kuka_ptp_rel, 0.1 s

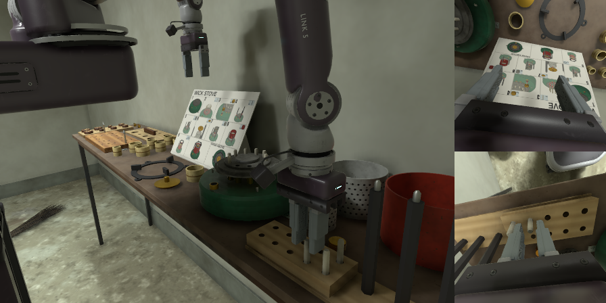R joints 36 33 71 68 1 8 -38, 305 -367 73, 0 1 -100, 0 100 1, 25. L joints 7 38 -3 102 1 43 -8, 487 239 338, 0 -1 -100, 0 100 -1, 94. Torso joints 877. Base. Camera -36 -625 352, 57 77 -28, 80 -60 -6

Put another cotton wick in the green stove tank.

R: PTP_REL {A1 -0.15, A2 0.30, A3 -0.23, A4 -0.24, A5 -0.09, A6 0.35, A7 0.23}
R: GRIP(0.0)
L: PTP_REL {A1 -0.04, A2 0.05, A3 -0.02, A4 -0.06, A5 -0.02, A6 0.04, A7 0.05}
